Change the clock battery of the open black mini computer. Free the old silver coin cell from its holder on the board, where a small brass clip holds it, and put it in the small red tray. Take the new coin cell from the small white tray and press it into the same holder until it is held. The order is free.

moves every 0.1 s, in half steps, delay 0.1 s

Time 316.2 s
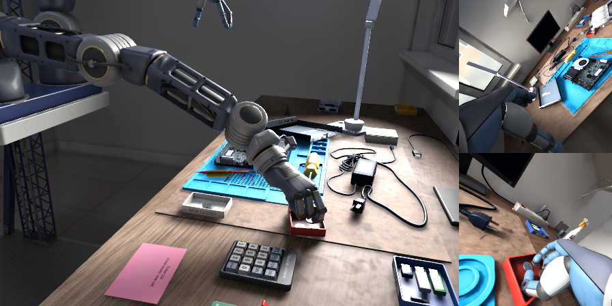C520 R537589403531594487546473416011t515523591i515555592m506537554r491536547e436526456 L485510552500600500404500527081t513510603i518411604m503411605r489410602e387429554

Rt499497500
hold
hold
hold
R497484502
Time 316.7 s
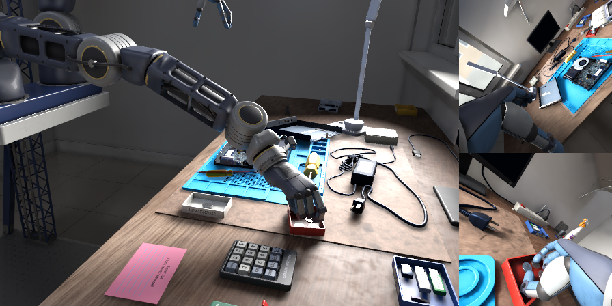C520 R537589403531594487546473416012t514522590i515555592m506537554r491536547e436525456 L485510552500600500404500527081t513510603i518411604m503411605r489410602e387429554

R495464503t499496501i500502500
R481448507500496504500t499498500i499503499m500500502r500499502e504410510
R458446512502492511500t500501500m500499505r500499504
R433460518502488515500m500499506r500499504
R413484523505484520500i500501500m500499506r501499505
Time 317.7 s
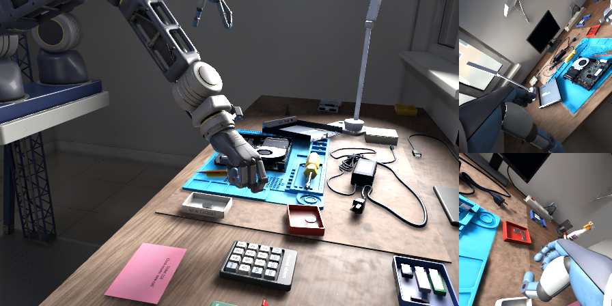C520 R507578412509600496566491425013t514521591i514558591m506536562r492534555e431482461 L485510552500600500404500527081t513510603i518411604m503411605r489410602e387429553

R434508519502492511500e504480552
R444512516e520502582
R453510512501500502500e525520590
R468504508e520522570
R476504507
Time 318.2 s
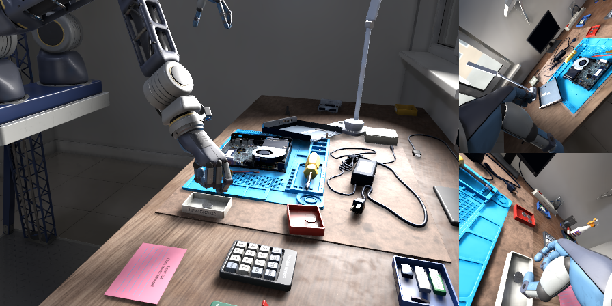C520 R491581416503600498570497428013t514521591i514558591m506536562r492534555e433480481 L485510552500600500404500527081t513510603i518411604m503411605r489410602e387429553

R488502503
R496500500
hold
hold
hold
R500516500502500503500
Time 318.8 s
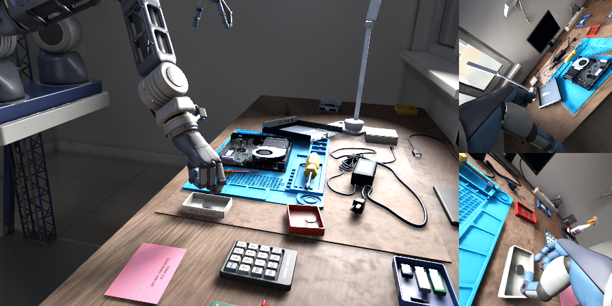C520 R490581416502600498570497428013t514521591i514558591m506536562r492534555e434481483 L485510552500600500404500527081t513510603i518411604m503411605r489410602e387429554

R502532499506500506500
R502534499506500506500
R500528500
R498522501
R498516501
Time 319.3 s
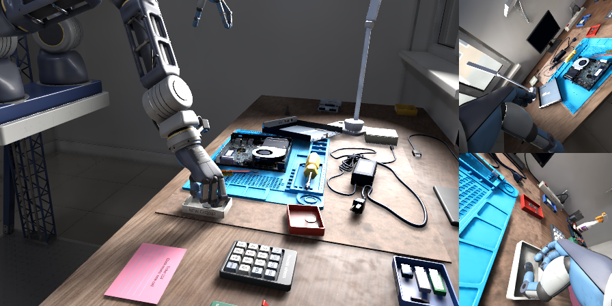C520 R490589417499600501570502428013t514521591i514558591m506536562r492534555e434483476 L485510552500600500404500527081t513510603i518411604m503411605r489410602e387429554

hold
hold
R498500501
Rt501505500i500496501
hold
hold
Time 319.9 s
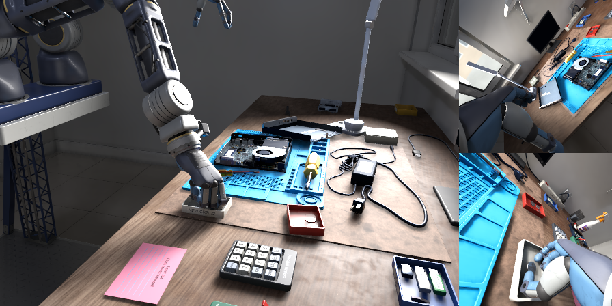C520 R490590416499600501570501428009t514524591i515555591m506536562r492534555e436486478 L485510552500600500404500527081t513510603i518411604m503411605r489410602e387429553

Ri500496501
Rt500497499i500499500
Rt500500499i501498499
Rt500502498i501497498m500500498r500500498
R498494501i500497499m500500497
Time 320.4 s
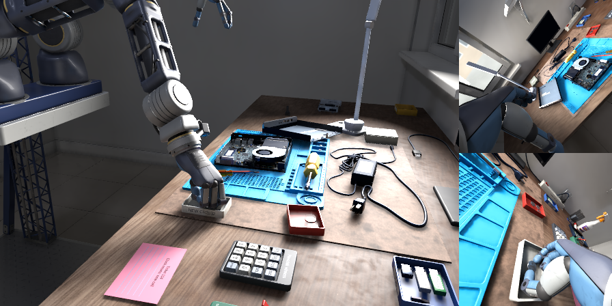C520 R490590416499600501570501428008t514524590i515553591m506536561r492534555e436486478 L485510552500600500404500527081t513510603i518411604m503411605r489410602e387429553

R498486501t500503499i500497499r500500497
R497478499t500503499i500496499m500500497
R498476501t501504499i501495499r500500498
R497482499t501505498i501495498m500500497r500500498
Rt501506498i501494498r500500498
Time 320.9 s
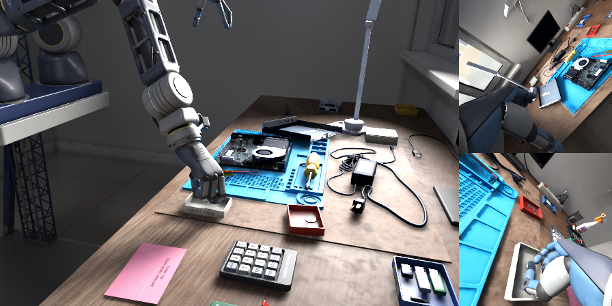C520 R490587416499600501570501428007t515525590i515552591m506536558r492534552e434482476 L485510552500600500404500527081t513510603i518411604m503411605r489410602e387429553

Rt500507498i501493497m500500497r500500498
R498498501r500500498
R498494501
R498478504m500501499r500501498e475466456
R500456507e450440418
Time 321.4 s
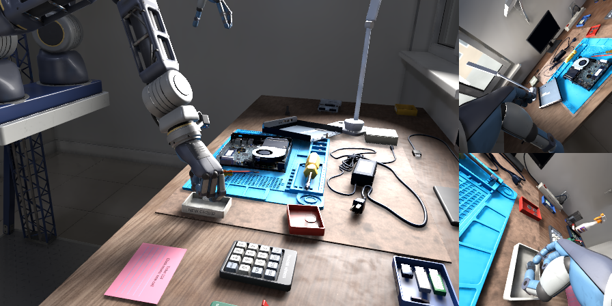C520 R490586417499600501570501428007t514524591i515552592m506536554r492534549e433480475 L485510552500600500404500527081t513510603i518411604m503411605r489410602e387429553

R505448527500498500500
R514456562499492498500
R520476589497488499500t501507497m500501499r500501499
R521488600497488499500
R521498602497488499500 L498498501
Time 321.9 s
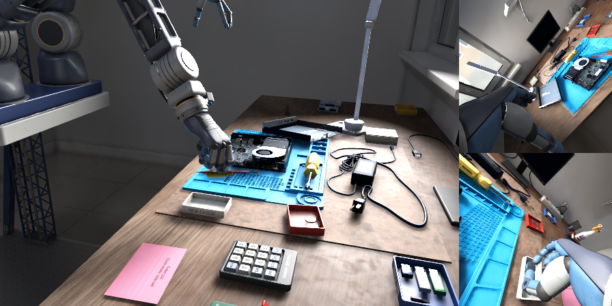C520 R494576434499600499575500433008t514524591i515552592m506538553r492536547e426468475 L485510552500600500404500527081t513510603i518411604m503411605r489410602e387429553

R522500601497488499500
R524500603497488499500 L498498501
R521498602497488499500 L497498499
R521498602497488499500
R522498601497488499500
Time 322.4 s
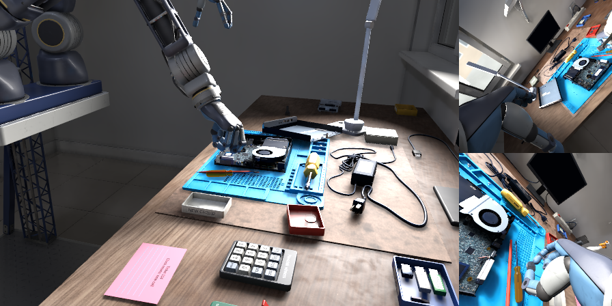C520 R500576458500600497581498441008t514524591i515552592m506538553r492536547e427468486 L485510552500600500404500527081t513510603i518411604m503411605r489410602e387429553

R522498597497488499500e504508540
R521498591497490499500e504510537
R517500581497490499500e504512530
R515504570498490501500e507514526
R513508560500492500500e507516524
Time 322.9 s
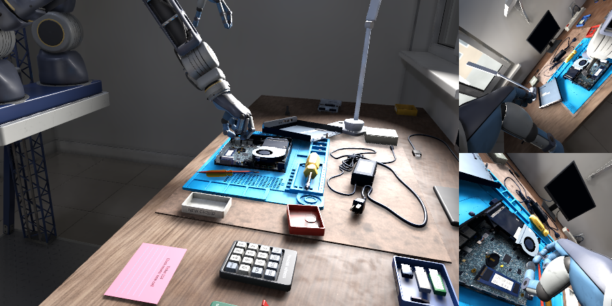C520 R506576483500600494586497450008t514524591i515552592m506538553r492536547e427469496 L485510552500600500404500527081t513510603i518411604m503411605r489410602e387429553

R511514548
R505518535
R505514523
R501508513
hold
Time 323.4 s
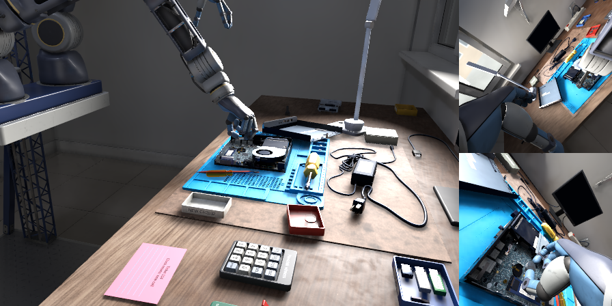C520 R508581493500600494588497452008t514524591i515552592m506538553r492536547e430474502 L485510552500600500404500527081t513510603i518411604m503411605r489410602e387429553

hold
hold
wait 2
R499510498489500505500
R500520496480500510500
R498524497481500512500
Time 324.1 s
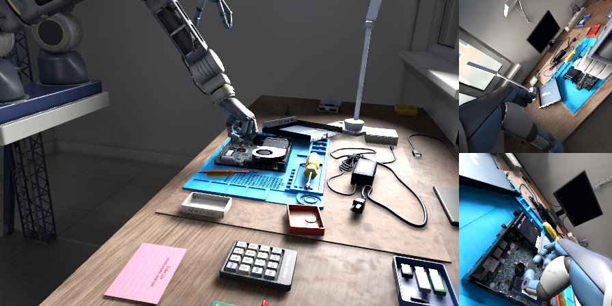C520 R508583493497599487588496452008t514524591i515552592m506538553r492536547e431477502 L485510552500600500404500527081t513510603i518411604m503411605r489410602e387429553

R498520497486500508500
R497516499490500504500
R498512501
R498508501
R500504500
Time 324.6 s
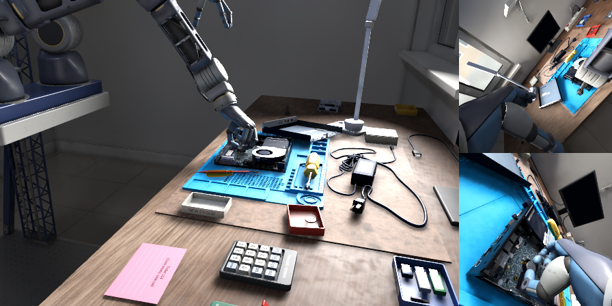C520 R508587492493598480588496452008t514524591i515552592m506538553r492536547e433482504 L485510552500600500404500527081t513510603i518411604m503411605r489410602e387429553

R499502503
R498502504
R499502506
R499502506t501506497i501495498
Rt500502499i500498499
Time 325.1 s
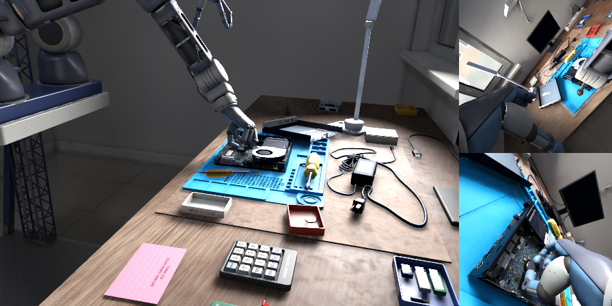C520 R508588493493598479588496452008t514525591i515552591m506538553r492536547e433482504 L485510552500600500404500527081t513510603i518411604m503411605r489410602e387429553

Rt500499500i500501500
Rt500497500i500503500
hold
hold
hold
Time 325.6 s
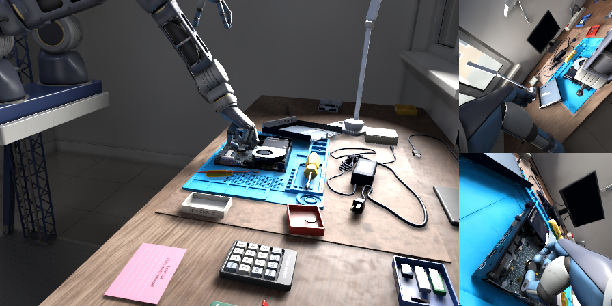C520 R509588493493598480588496453011t513523590i515554591m506538553r492536547e433483504 L485510552500600500404500527081t513510603i518411604m503411605r489410602e387429553

Rt500498501
Ri499501501
hold
Rt501498501
R498498501502500499500
R499496498511500495500
R500492496521500492500
R499488494526502489500
R498488497524500490500t500502500i500501499m500499504r500499504
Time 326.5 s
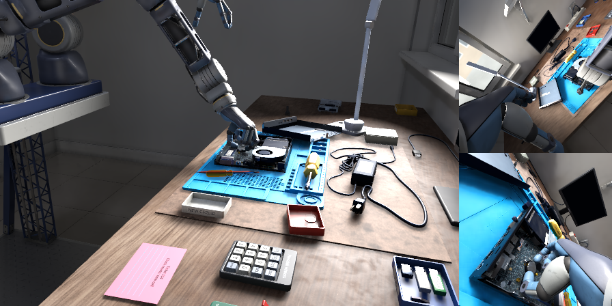C520 R509587493497599490588498452013t514521591i514555592m506538553r492536547e432479502 L485510552500600500404500527081t513510603i518411604m503411605r489410602e387429553

R499492498515500493500m500498506r500498505
Rm500498506r500498506
Rm500500505r500499505
R497498499t500505499i500496500m500500504r500500504
hold
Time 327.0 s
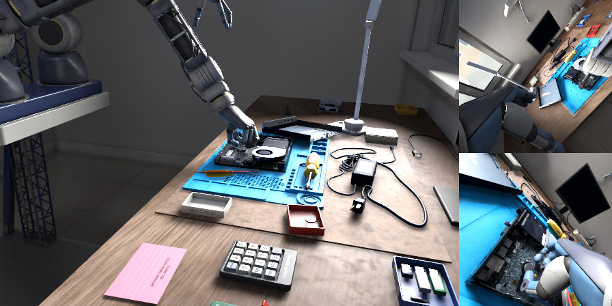C520 R509586493501600499587499452011t514523591i514556591m506536560r492534554e432478501 L485510552500600500404500527081t513510603i518411604m503411605r489410602e387429553

Ri500496501
Rt500502500i500496500
Ri500495500
Rt500501500i501495500
Rt500497500i501495500
